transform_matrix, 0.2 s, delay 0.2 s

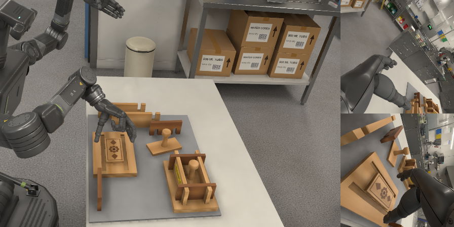R 532 -164 959, 13 -53 -83, 97 23 1, 96, tips 15 -12 123, 24 106 124, 6 106 126, -10 41 66, -22 39 59. L 410 414 1175, 61 -77 -19, -72 -63 28, 96, tips 15 12 123, 21 -106 124, 4 -106 125, -13 -107 122, -28 -104 102. Base. Camera 653 -1154 1808, 4 81 -58, 99 5 14
right matrix: -0.190 0.973 0.135 0.532 0.812 0.233 -0.535 -0.164 -0.551 0.008 -0.834 0.959; gripper: 0.096; thumb: 0.015 -0.012 0.123; index: 0.024 0.106 0.124; middle: 0.006 0.106 0.126; ring: -0.010 0.041 0.066; little: -0.022 0.039 0.059
left matrix: 0.334 -0.720 0.608 0.410 0.036 -0.635 -0.772 0.414 0.942 0.280 -0.186 1.175; gripper: 0.096; thumb: 0.015 0.012 0.123; index: 0.021 -0.106 0.124; middle: 0.004 -0.106 0.125; ring: -0.013 -0.107 0.122; little: -0.028 -0.104 0.102
base: 0.000 0.000 0.000

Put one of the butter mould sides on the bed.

right matrix: -0.298 0.932 0.205 0.531 0.779 0.362 -0.512 -0.143 -0.551 0.007 -0.834 0.994; gripper: 0.073; thumb: 0.015 0.005 0.124; index: 0.024 0.091 0.125; middle: 0.006 0.093 0.126; little: -0.021 0.039 0.059
left matrix: 0.334 -0.721 0.608 0.410 0.035 -0.635 -0.772 0.414 0.942 0.279 -0.187 1.175
